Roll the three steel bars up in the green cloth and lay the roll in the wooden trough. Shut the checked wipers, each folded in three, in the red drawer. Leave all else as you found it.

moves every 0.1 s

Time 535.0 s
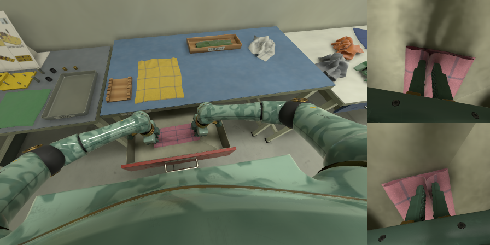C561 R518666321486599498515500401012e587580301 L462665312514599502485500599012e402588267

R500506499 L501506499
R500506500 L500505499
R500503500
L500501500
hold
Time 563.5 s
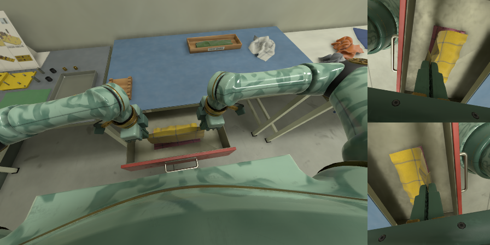C561 R519613305487599498515500401002e599554308 L463613297514599502485500599002e386562274

R501503496 L501504496
hold
hold
hold
hold
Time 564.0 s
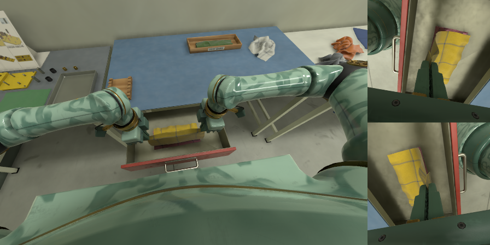C561 R520614304487599498515500401002e599554308 L464614296514599502485500599002e387563274

R500500499
hold
hold
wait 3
R500502503 L499502502
R499505506 L499505505
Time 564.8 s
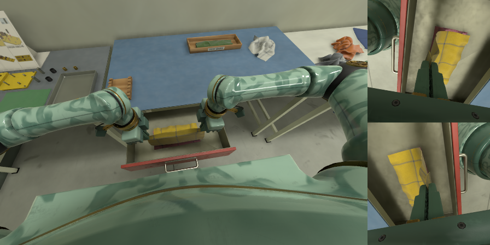C561 R520615305487599498515500401002e599554308 L463614296514599502485500599002e386563274

R499507508 L499507509
R498509511 L499509511
R498512514 L498512514
R497515518 L497515517
R496518523 L496519522
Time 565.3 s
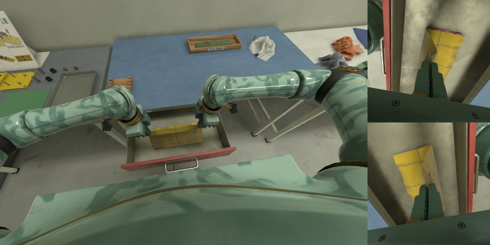C561 R518621312487599498515500401002e597558308 L462620303514599502485501599002e388566274

R496521527 L496522526
R496524529 L496524529
R496525531 L495525531
R495526530 L495526531
R495524529 L496524529
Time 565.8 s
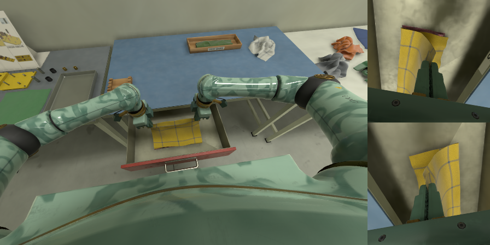C561 R516634328487599497515499401002e591564309 L460634319514599501485501599002e394572275

R496521527 L496521526
R497518523 L496518522
R498513516 L498513516
R498508510 L499508510
R499503505 L499503505
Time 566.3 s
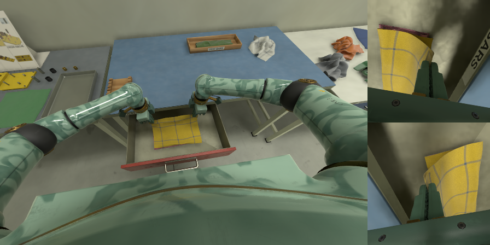C561 R514644338487599498515500401002e584569309 L458643330514599502485501599002e400576278

R500500501
hold
L500500499
hold
R500498501 L500498501
R499494504 L500493504
R499491506 L499491506
